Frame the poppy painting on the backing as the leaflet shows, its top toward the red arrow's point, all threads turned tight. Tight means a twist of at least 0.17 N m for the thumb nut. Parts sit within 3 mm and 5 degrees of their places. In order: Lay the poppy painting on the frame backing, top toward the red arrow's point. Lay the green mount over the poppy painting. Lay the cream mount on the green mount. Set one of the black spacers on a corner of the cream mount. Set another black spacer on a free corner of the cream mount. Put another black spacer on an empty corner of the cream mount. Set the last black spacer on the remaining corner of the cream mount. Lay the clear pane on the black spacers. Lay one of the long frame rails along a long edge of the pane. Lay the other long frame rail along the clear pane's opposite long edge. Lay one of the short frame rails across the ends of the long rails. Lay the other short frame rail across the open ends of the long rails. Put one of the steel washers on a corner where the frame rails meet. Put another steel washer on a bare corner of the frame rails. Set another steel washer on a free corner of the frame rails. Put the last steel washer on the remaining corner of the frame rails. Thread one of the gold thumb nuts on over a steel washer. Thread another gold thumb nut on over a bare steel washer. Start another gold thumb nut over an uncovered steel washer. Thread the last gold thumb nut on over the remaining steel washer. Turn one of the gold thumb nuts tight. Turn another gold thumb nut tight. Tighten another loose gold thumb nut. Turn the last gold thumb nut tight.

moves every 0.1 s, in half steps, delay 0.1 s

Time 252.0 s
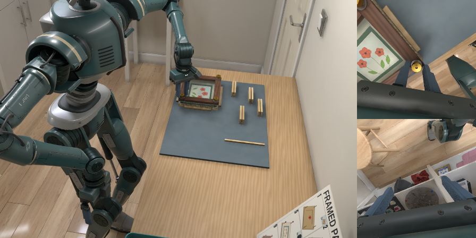C538 R438749446500600500534500594110e389646414 L507735594500600500420500441030e488653661

L500500500500392500500
L500500500500392500500e502494500
L502500500500390500500
L502500500500392500500
L498500500500390502500
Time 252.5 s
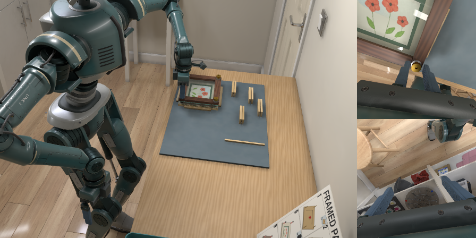C538 R438749446500600500534500594110e390646413 L508735594500600500510500400030e488653661

L498500500500392502500
L500500500502392500500
L500500500502392500500
L500500498500392500500
L500500500500406500484
